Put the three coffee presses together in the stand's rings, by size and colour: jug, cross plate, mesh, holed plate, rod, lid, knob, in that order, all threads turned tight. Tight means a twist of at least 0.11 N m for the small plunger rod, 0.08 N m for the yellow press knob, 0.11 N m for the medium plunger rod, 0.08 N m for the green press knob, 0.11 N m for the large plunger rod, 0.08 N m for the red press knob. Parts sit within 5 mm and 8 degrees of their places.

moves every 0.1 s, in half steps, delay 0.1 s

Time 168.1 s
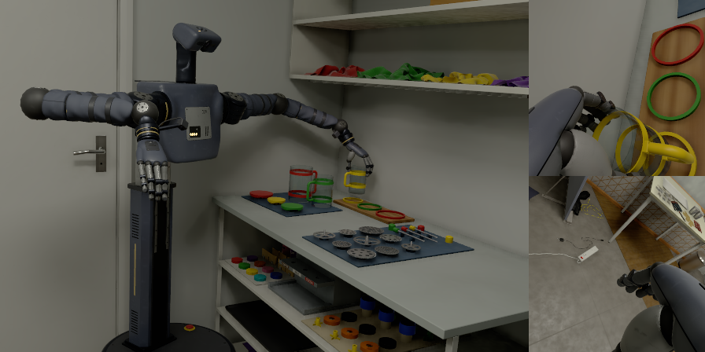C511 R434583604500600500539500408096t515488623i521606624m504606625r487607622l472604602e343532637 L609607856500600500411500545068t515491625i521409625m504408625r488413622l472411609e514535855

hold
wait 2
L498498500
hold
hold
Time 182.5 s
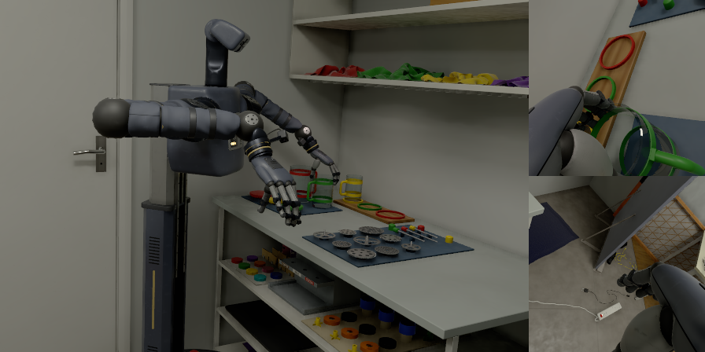C511 R513583562500600500568500427096t515488623i521606624m504606625r487607622l472604602e416532562 L568613827500600500404500529083t515501625i521403625m504403625r487408621l472407608e478524826

hold
hold
L500478500
L502454501
L509428504
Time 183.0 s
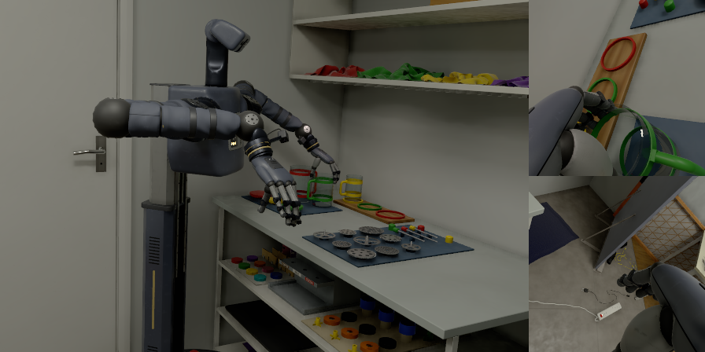C511 R513583562500600500568500427096t515488623i521606624m504606625r487607622l472604602e416532562 L568610827500600500404500529084t515503625i521404625m504404625r487409621l472407608e478523826

L518412506e494470493
L525402509e503470493
L531404511
L551418517
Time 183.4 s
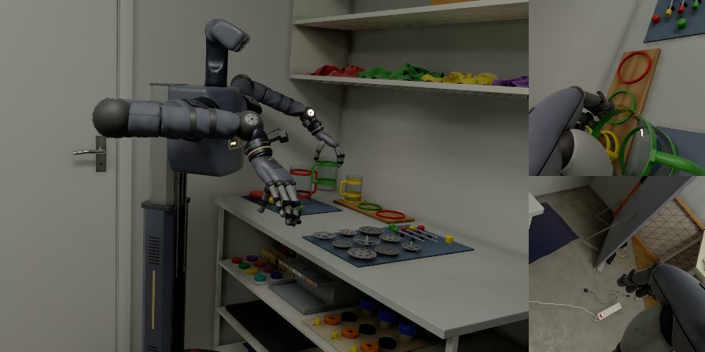C511 R513583562500600500568500427096t515488623i521606624m504606625r487607622l472604602e416532562 L572591829500600500404500529084t515503625i521404625m504404625r487409621l472407608e476517825

L571436522500502500500
L590462524
L600482522500502500500t499481501m501506500r501502500
L604494512500504500500
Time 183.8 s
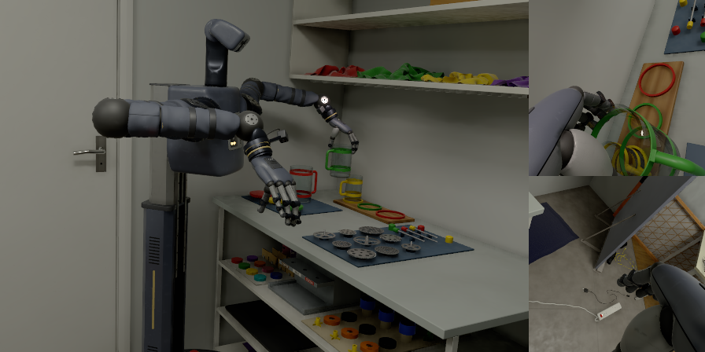C511 R513583562500600500568500427096t515488623i521606624m504606625r487607622l472604602e416532562 L588579834500600500405500531084t515503625i521404625m504404625r487409621l472407608e488520826

L604496504
L602500490501502498500
L596508479501502498500
L576536476
